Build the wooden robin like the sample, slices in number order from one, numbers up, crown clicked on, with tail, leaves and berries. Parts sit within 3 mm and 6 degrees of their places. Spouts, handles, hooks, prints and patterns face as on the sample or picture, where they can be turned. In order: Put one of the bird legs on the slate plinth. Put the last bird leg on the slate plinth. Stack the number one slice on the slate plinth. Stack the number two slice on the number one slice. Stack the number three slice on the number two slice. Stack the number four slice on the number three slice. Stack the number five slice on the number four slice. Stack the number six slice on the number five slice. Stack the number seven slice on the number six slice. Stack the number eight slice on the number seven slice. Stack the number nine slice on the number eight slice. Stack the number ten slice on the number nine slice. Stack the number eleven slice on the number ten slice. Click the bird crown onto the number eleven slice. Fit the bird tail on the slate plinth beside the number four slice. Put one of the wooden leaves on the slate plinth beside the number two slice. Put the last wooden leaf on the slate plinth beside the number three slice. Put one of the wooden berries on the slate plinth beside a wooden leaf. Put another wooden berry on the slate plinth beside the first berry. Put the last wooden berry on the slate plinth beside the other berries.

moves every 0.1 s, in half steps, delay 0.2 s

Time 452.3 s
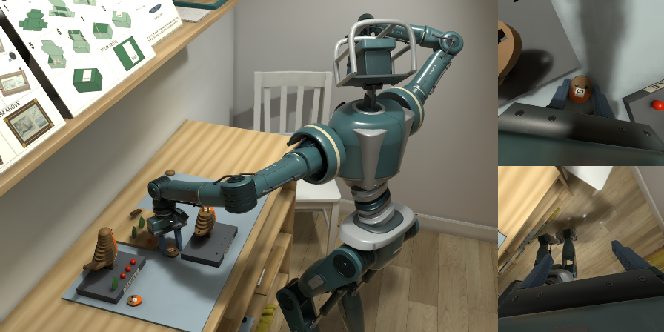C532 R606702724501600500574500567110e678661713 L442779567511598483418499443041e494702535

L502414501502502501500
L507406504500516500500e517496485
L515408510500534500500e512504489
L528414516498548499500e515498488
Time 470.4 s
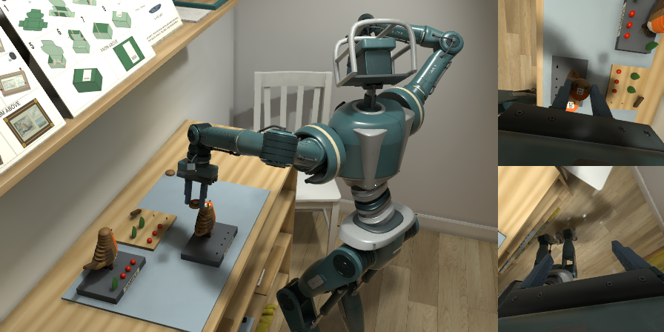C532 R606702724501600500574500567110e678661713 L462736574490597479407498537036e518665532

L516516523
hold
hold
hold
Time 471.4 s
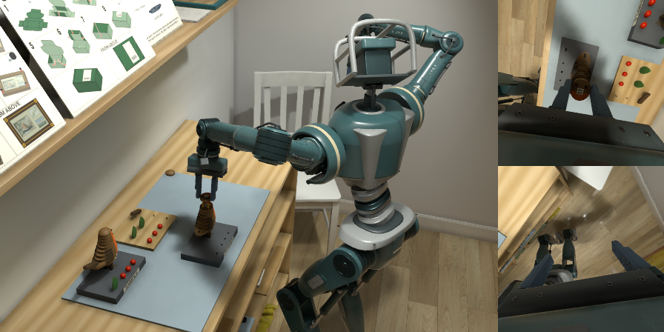C532 R606702724501600500574500567110e678661713 L468738582493598480404499529036e514665534

L500520500
L500524500
L499524502499500502500
L500522500
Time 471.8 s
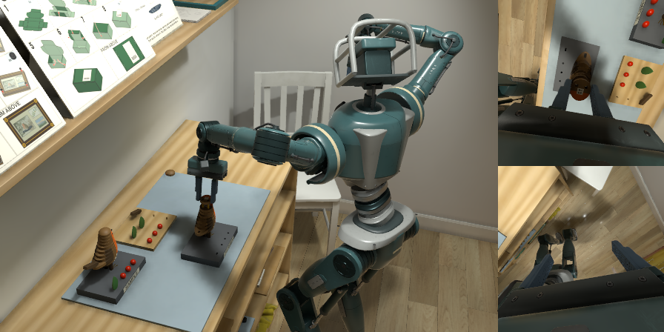C532 R606702724501600500574500567110e678661713 L468741582493598480404499529036e513665535

L500518500
hold
L500502500
hold
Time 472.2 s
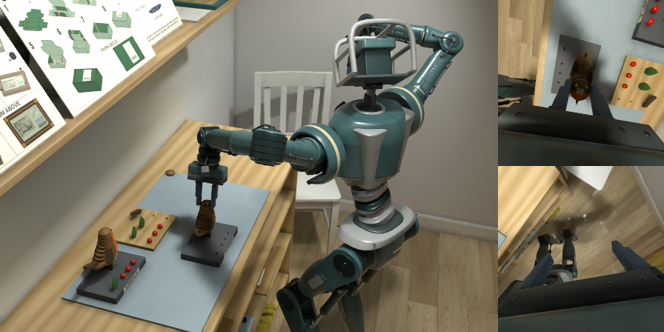C532 R606702724501600500574500567110e678661713 L468745582492598480404498529036e512666535

hold
L500500500500500500510
L500500500500500500509
hold
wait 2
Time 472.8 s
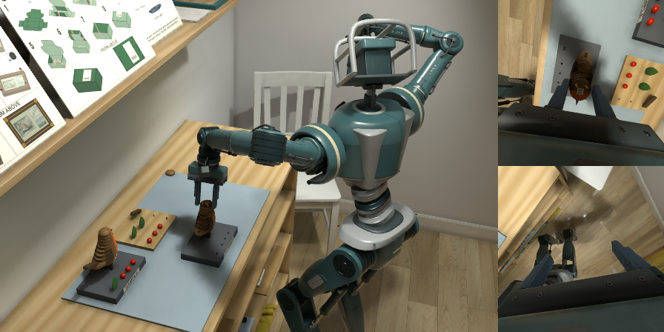C532 R606702724501600500574500567110e678661713 L468745582492598480404498529045e512666535

hold
Le496516492
Le492534483
Le492544480
Le491544482
Le491542484
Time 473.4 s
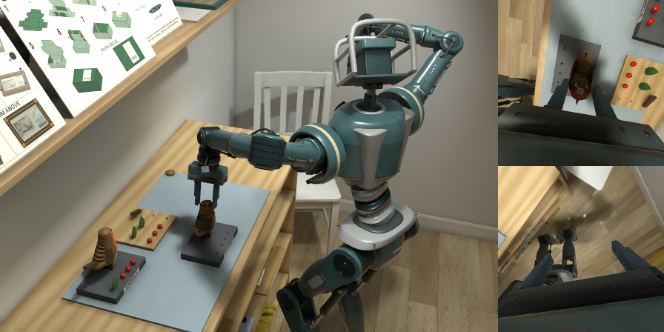C532 R606702724501600500574500567110e678661713 L468745582492598480404498529045e511669533

L499494502500500500503e491538489
L498480506
L492470519500502500500
L482480546500508500500
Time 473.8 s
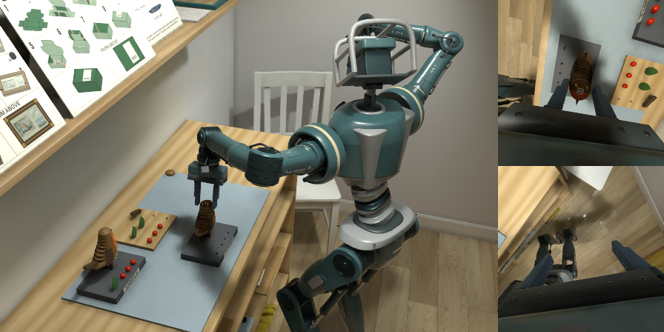C532 R606702724501600500574500567110e678661713 L468745582492598480404498529047e509678530

L471494569500516500500e420574533
L463506584500526500500
L461512587500534500500
L463520588500538500500
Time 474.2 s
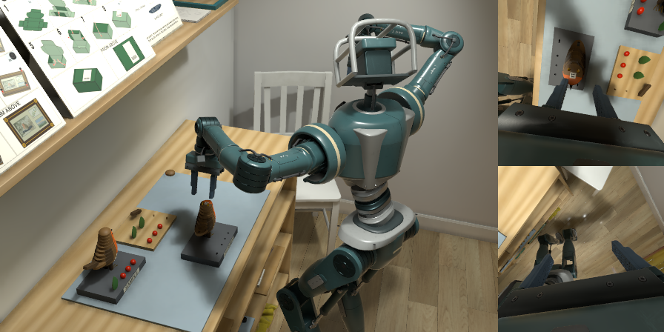C532 R606702724501600500574500567110e678661713 L464740593490598481407498537048e494693536

L465522589500540500500e437604588
L464522594500544500500e451560588
L459522605500548500500e457530587
L456532613500552500500e462514590
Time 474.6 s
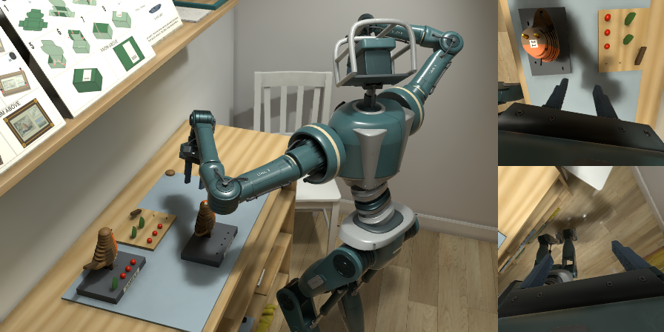C532 R606702724501600500574500567110e678661713 L456744612486598484421499561048e480715554

L454534613502552501500e468502587
L455536614502554501500e476508587
L455538614502554501500
L455540614503554499500
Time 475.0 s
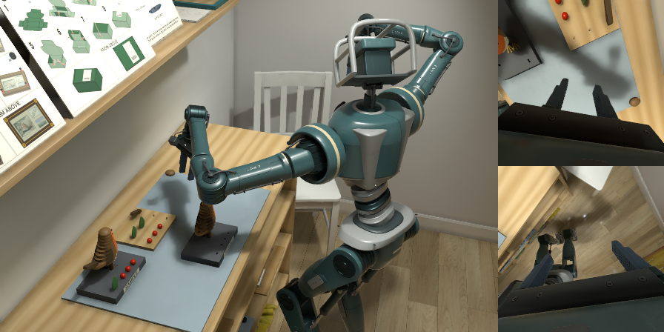C532 R606701724501600500574500567110e678661713 L446750636481598490449499586048e473717574

L456542613503552499500
L457544611502552501500
L458546607502548501500
L461546599503540499500
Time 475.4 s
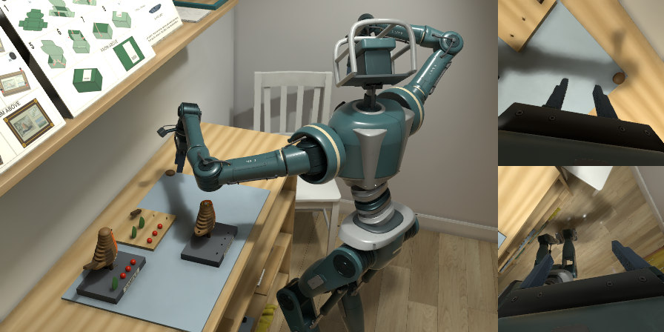C532 R606702724501600500574500567110e678661713 L437758660479598498486499599048e472721594

L467542579503526499500
L476538558502512501500
L485532533502504501500
L494526513
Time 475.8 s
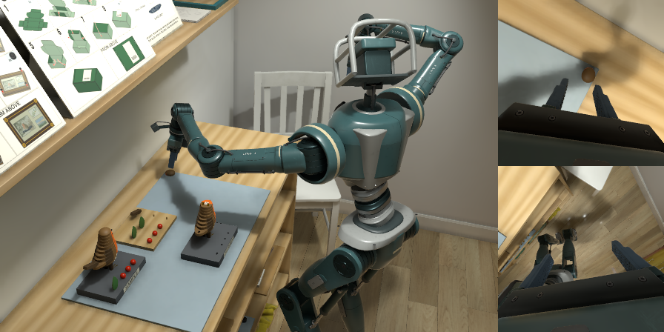C532 R606702724501600500574500567110e678661713 L429766679479598503511499599048e475721613

L499516502
L500508500
hold
hold
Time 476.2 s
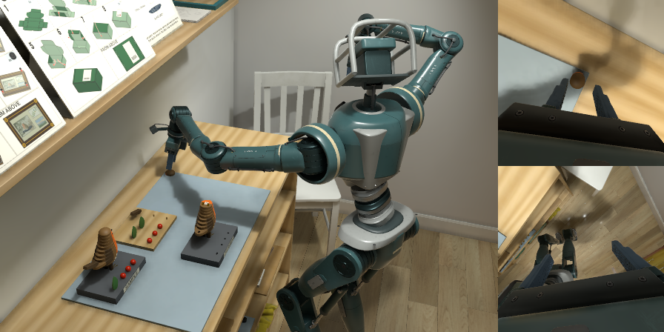C532 R606702724501600500574500567110e678661713 L428771682479598504512499599048e476722615

hold
L494518494
L491538489501498498500
L492540490
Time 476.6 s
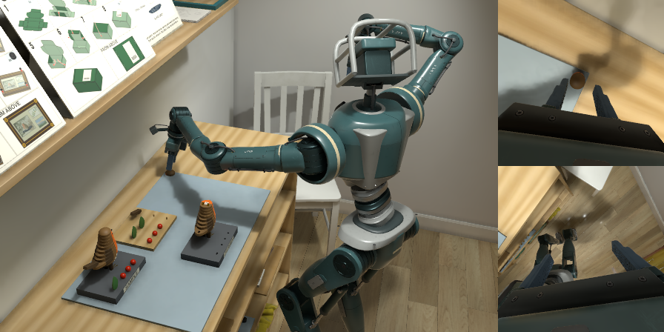C532 R606702724501600500574500567110e678661713 L428771682478598504512499599048e476722615

L497530498
L500516500
hold
hold
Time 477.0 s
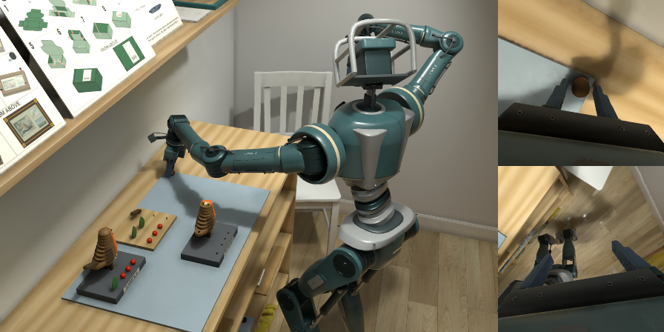C532 R606702724500600500574500567110e678661713 L426779681479598504511498599048e476725614

hold
hold
L500500500500500500473
hold
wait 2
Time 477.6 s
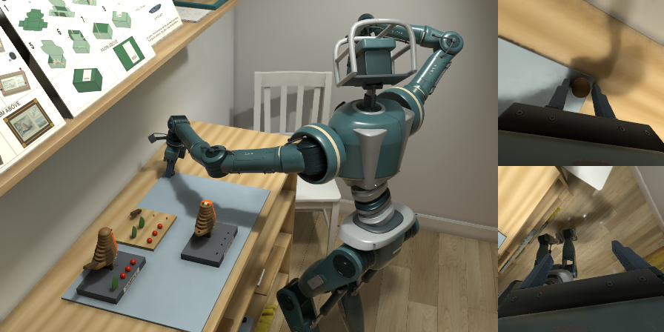C532 R606702724501600500574500567110e678661713 L426779681479598504511498599034e476725614

hold
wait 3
L501482498
L504460491500502500500
L514446464500510500500
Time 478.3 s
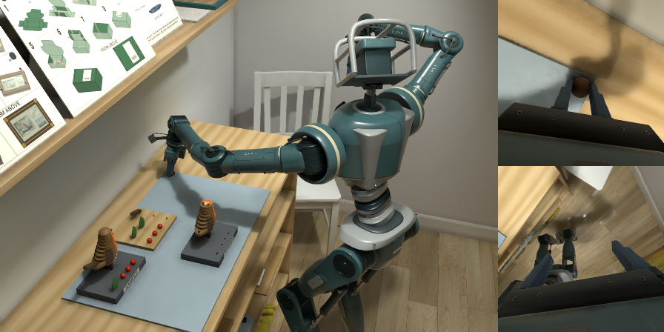C532 R606702724501600500574500567110e678661713 L426779681479598504511498599032e476725614

L526444436500522500500
L534446412500540500500
L541446402501556498500
L547450397499562497500
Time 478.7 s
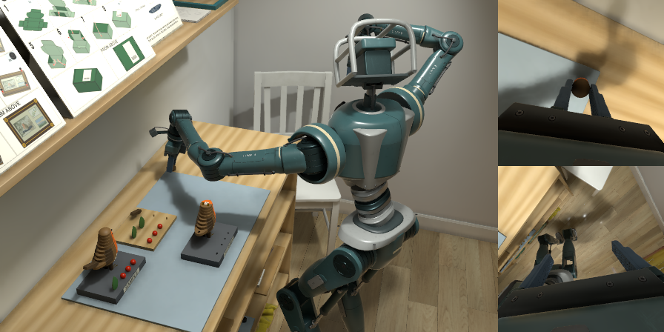C532 R606702724501600499574500567110e678661713 L429769674479597506519498598032e473723603

L548452395498564499500
L548454395498566499500
L548454392499568497500
L548456392499566497500
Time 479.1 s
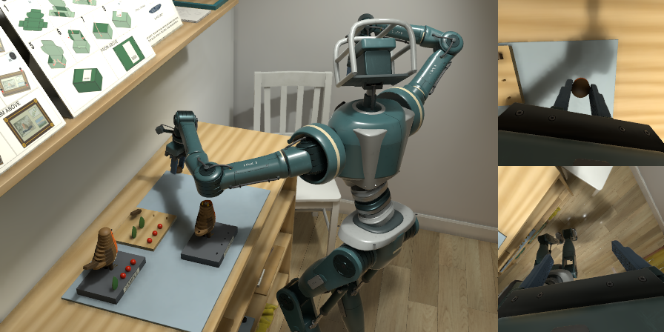C532 R606702724501600499574500567110e678661713 L440756649483597515563499578032e474716568

L549458391499566497500
L550460392498566499500
L551462390500566500500
L549464391501566498500
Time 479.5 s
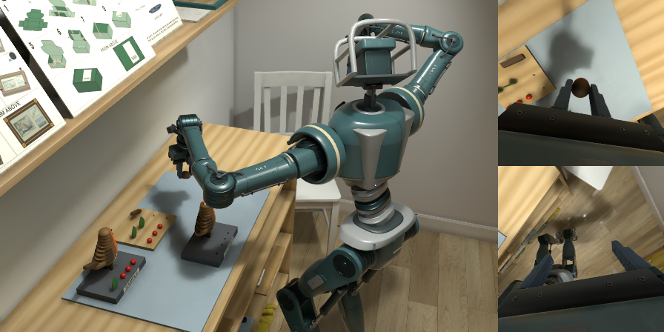C532 R606702724501600499574500567110e678661713 L449748629490597520589500545032e482709550

L548464388499566497500e586456425
L549468391498562499500
L546472394498552499500
L538482410499534497500
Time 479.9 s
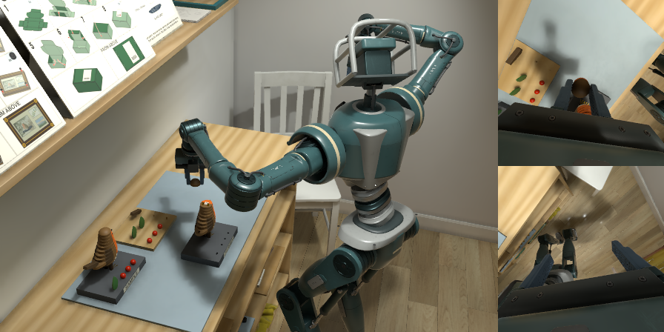C532 R606702724501600499574500567110e678661713 L461739603501598522600501492032e504696528

L529490431501520498500
L519504457
L509512479
L501510491
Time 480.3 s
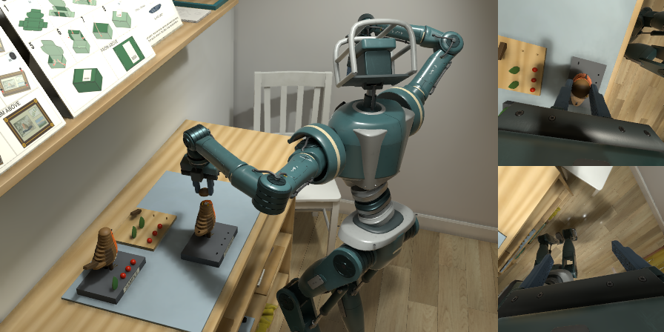C532 R606702724501600499574500567110e678661713 L468736587505598521596501471032e516692522

L499504497
hold
hold
hold
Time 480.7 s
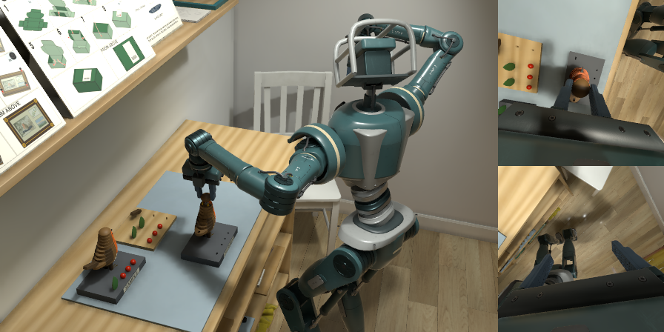C532 R606702724501600500574500567110e678661713 L469738584506598521595501470032e519691520

L497510501
L497520501
L500522500499502502500
L500516500
L500510500500500500500
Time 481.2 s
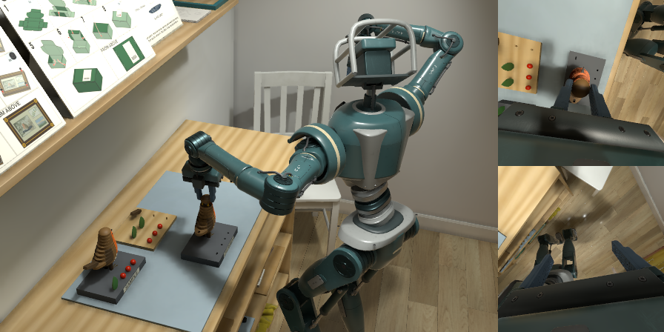C532 R606702724501600500574500567110e678661713 L469741584506598521595501470032e519691521

Le498508499
hold
hold
L500508500
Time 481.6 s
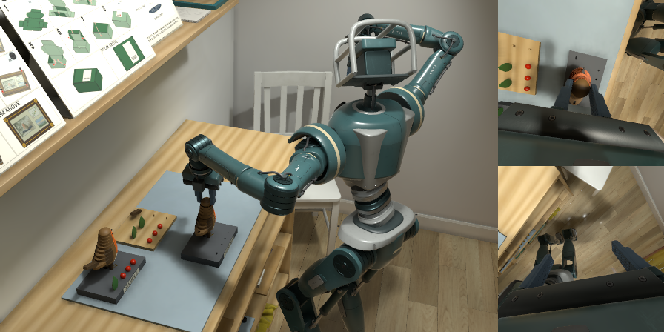C532 R606702724500600500574500567110e678661713 L469742584505598520595501470032e519692520

L500514500
L500520500
L499524502
hold
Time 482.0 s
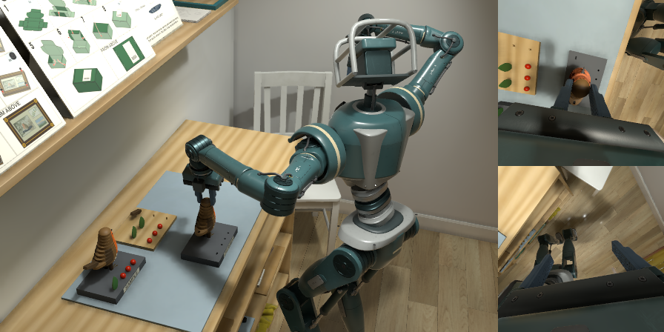C532 R606702724500600500574500567110e678661713 L469743584505598521595501470032e519692520

hold
hold
L500508500
L500498500
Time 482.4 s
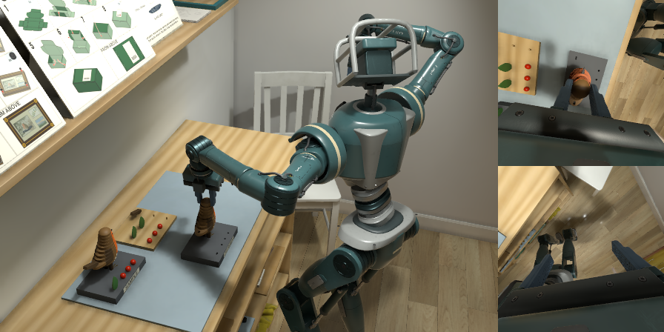C532 R606702724500600499574500567110e678661713 L469743584505598521595502470032e519692520

L500496500
hold
hold
L500496500498500499510
L500496500498500499509
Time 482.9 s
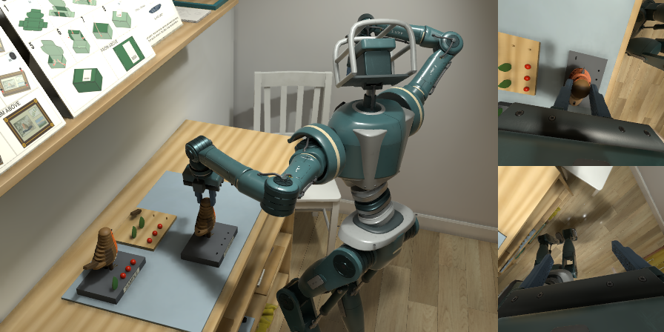C532 R606702724501600499574500567110e678661713 L469743584505598521595501470032e519692520

hold
hold
hold
hold
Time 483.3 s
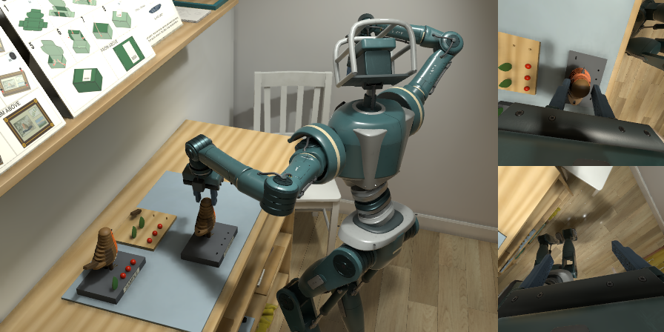C532 R606701724501600500574500567110e678661713 L469742584505598520595501470041e519692520

L500482500
L496464502
L478464512
L454480522
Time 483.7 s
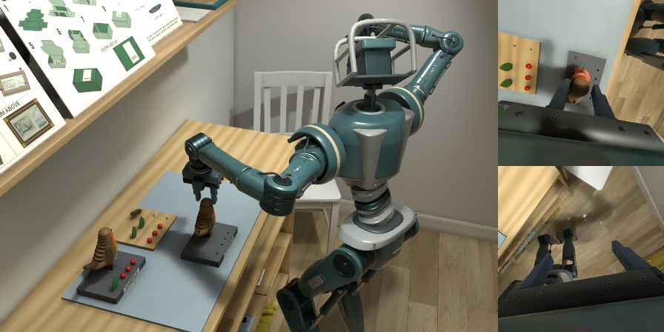C532 R606702724501600500574500567110e678661713 L469739584505598520595501470041e518692521

L428500536497500501500
L407516546493500503500
L399528551493500503500
L398536552493500503500
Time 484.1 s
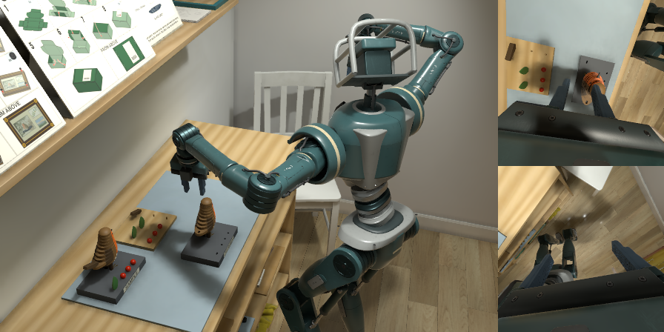C532 R606702724500600500574500567110e678661713 L457737590505598519595501470041e509694525

L399542551492500504500
L399548551492500504500
L401552547494500506500
L404556547494500506500e446542592
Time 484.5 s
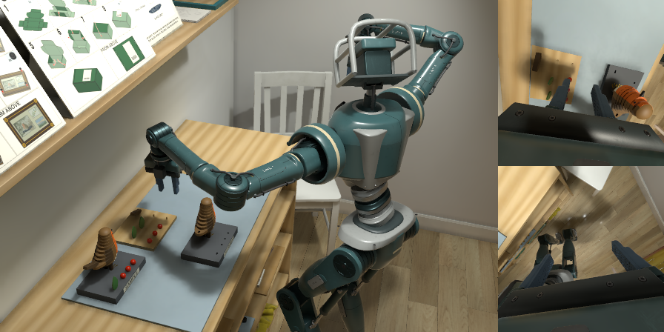C532 R606702724500600500574500567110e678661713 L433746602504599513595500470041e485706545

L409560543492500504500e452530598
L417562541e462526597
L437560530495500504500
L460554517
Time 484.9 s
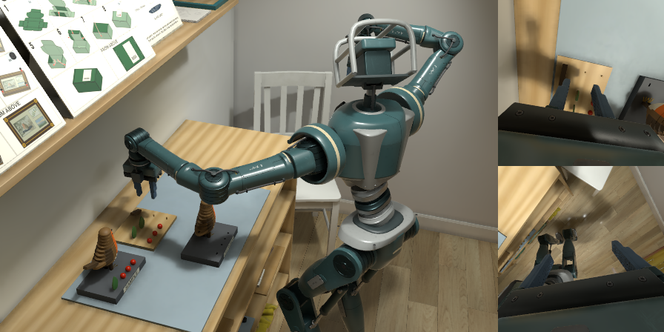C532 R606702724500600500574500567110e678661713 L416757610503600509595500470041e477713561

L478538507
L492526502
L497514501
hold
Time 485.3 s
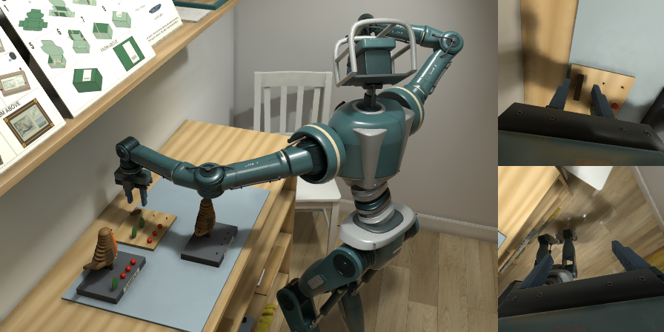C532 R606702724501600500574500567110e678661713 L408767614502600508595501470041e473717574

hold
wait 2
L498520499500498500482
L499538497
L501540498502500501500
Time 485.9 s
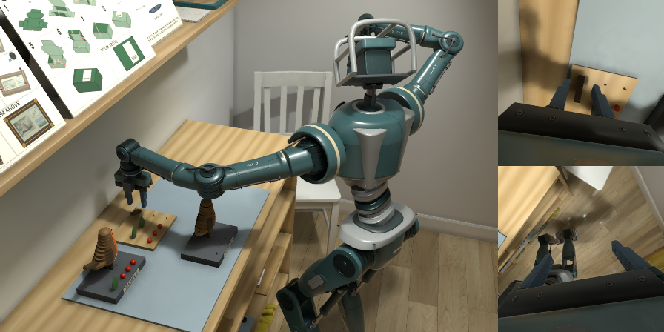C532 R606702724501600500574500567110e678661713 L408768614501600508595501470041e473718574

L500530500
L500516500
hold
hold
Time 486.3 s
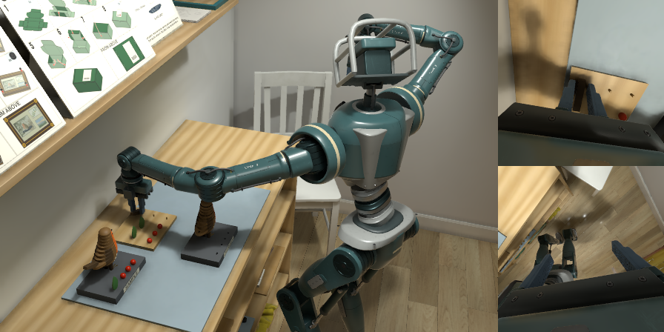C532 R606702724501600500574500567110e678661713 L408776614501600508596502471023e474720574

hold
L500498500500500500477
hold
L500500500
hold
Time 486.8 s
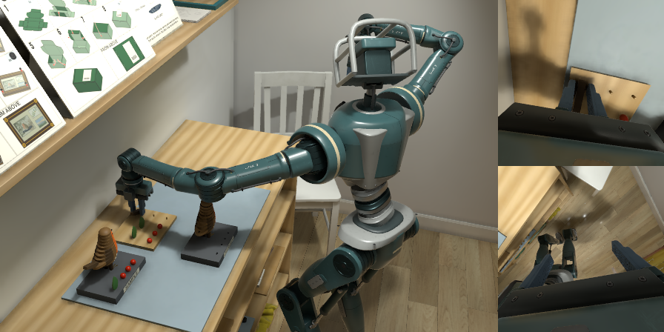C532 R606702724501600500574500567110e678661713 L408776614501600508596502471015e474720573

hold
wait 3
L500488500
L501474498
L512460489
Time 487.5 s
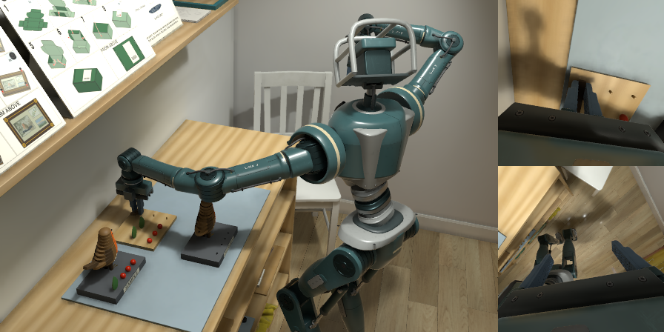C532 R606702724501600500574500567110e678661713 L408775614501600508596502470012e473720573

L528456476
L550452454502500504500
L567452436506500506500
L580452426507498507500
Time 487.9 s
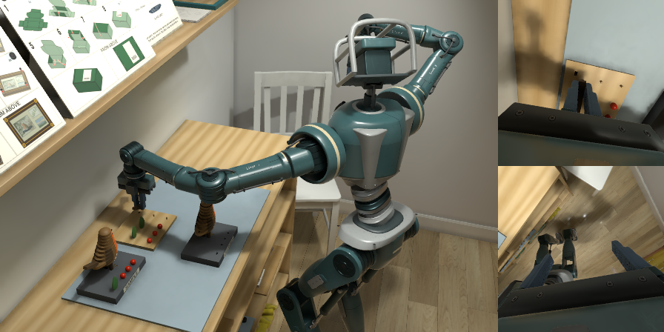C532 R606702724501600499574500567110e678661713 L414766609499600509595504470012e476716562

L584456424507498507500
L586460421507500507500
L586464421507500507500e600418411
L589468420507498507500e611428423
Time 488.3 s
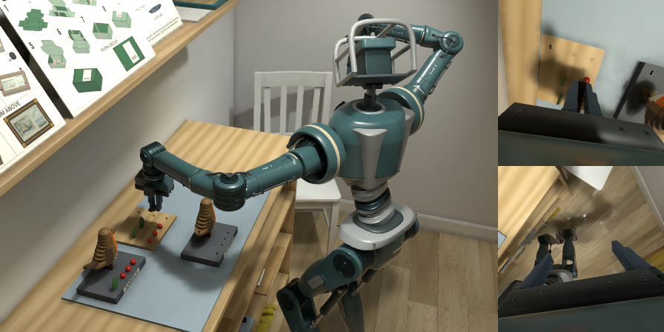C532 R606702724501600499574500567110e678661713 L429758595493599513595511471012e488705542

L588472422507498507500
L586474421507500507500
L581480424508500506500
L569490436505500503500
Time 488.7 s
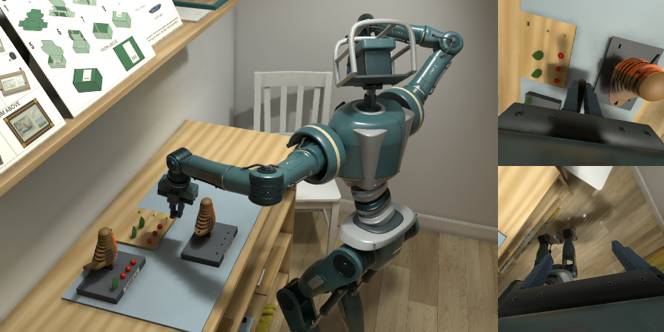C532 R606702724501600499574500567110e678661713 L450750576486597518594519473012e518686523

L552502451502500501500e574496482
L530512469
L513516487
L505512496
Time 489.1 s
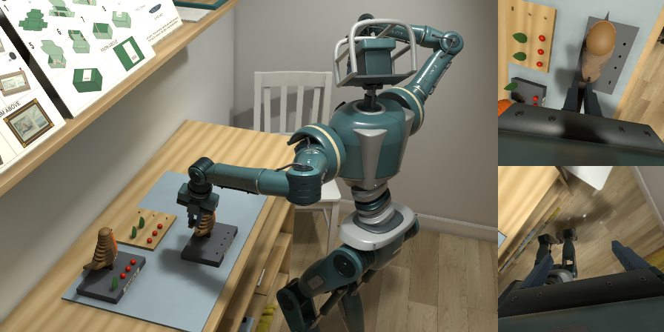C532 R606702724501600499574500567110e678661713 L461750565484597520594521473012e533683518

L501504498
hold
hold
hold
L502512508
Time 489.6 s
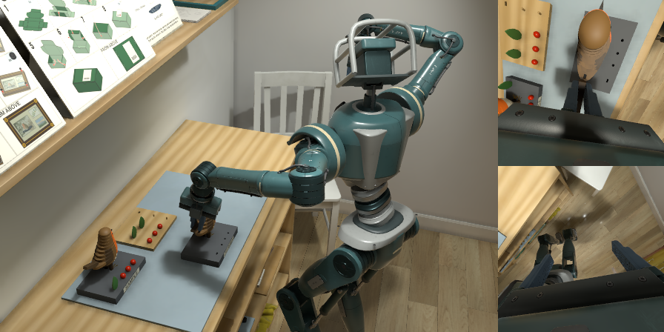C532 R606702724501600500574500567110e678661713 L462752564484597520594521473012e535683518

L504522515
L504522512
L499516504
L501510498
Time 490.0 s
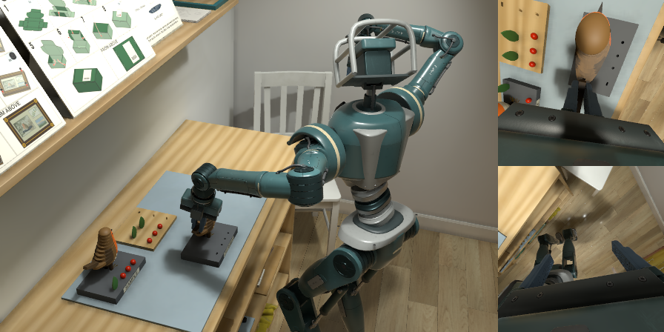C532 R606702724501600500574500567110e678661713 L463755566484597520594521473012e534683518

L501506496
L503502492
L505502489
L503504492493500496500
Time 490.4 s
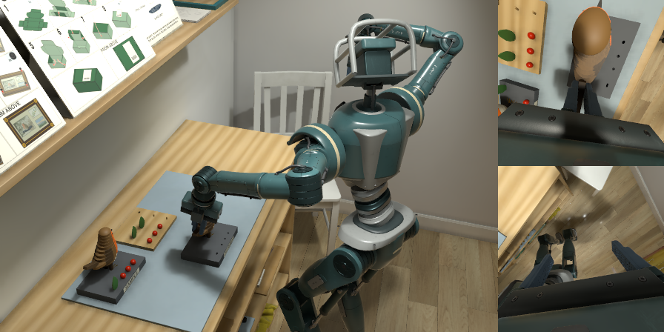C532 R606702724501600500574500567110e678661713 L463757566484597520594521473012e534683518

L501504496484502487500
L497508498480502479500
L494510501481502475500
L497514501489502481500
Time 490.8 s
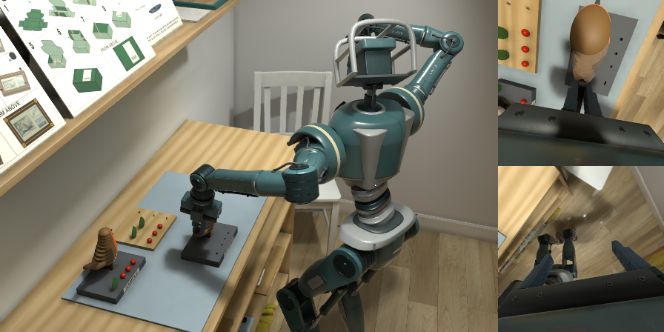C532 R606702724500600499574500567110e678661713 L463757566492599513595512471012e528682520

L499518502
L500518500
L500518500
hold
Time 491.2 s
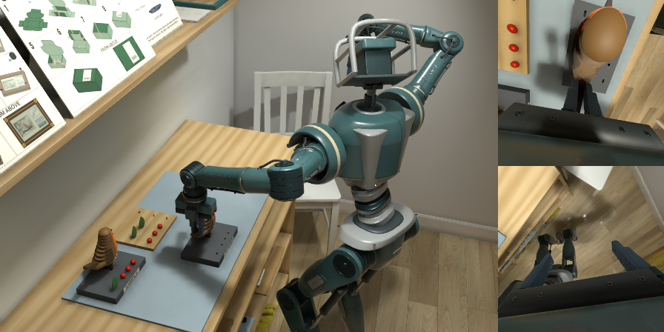C532 R606702724500600500574500567110e678661713 L463758566500600508595503470012e522682522

L500516500
hold
hold
L500504500496500499500
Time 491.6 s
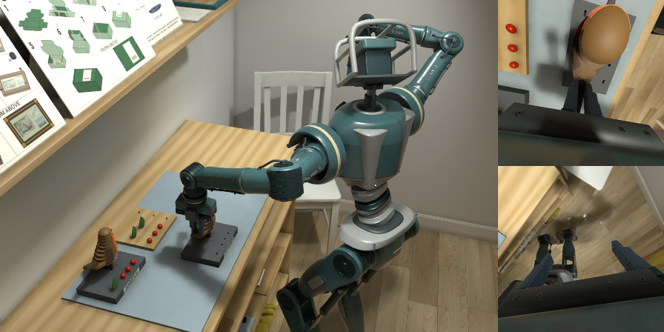C532 R606702724500600499574500567110e678661713 L463759566500600508595502470012e522682522

L500496500492500502500
L500492500488500504500
L500490500487500506500
L500492500491500503500
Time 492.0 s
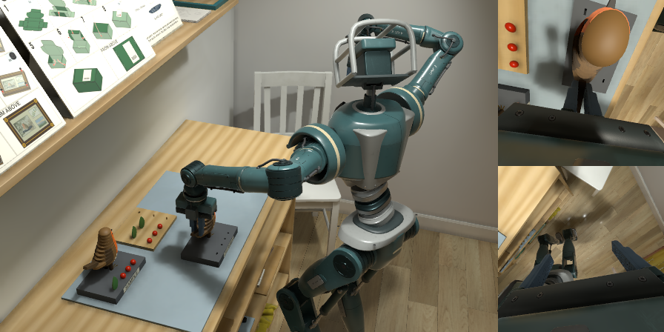C532 R606702724501600500574500567110e678661713 L463758566499600503595502470012e521681522

hold
hold
L500500500501500498510
L500500500501500498508
